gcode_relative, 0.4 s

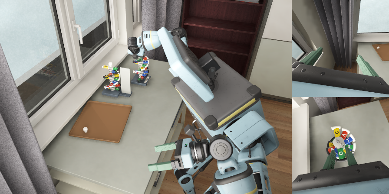R 129 -823 220, -37 -44 -82, -77 64 0, 32. L 467 247 474, 84 -42 -33, -52 -78 -34, 110. Base. Camera 699 741 1140, -29 -74 -61, -93 37 0

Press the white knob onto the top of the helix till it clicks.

T1 G91 G1 X26.3 Y25.7 Z45.1 A1.9 B-1.8 C0.5 S40.8
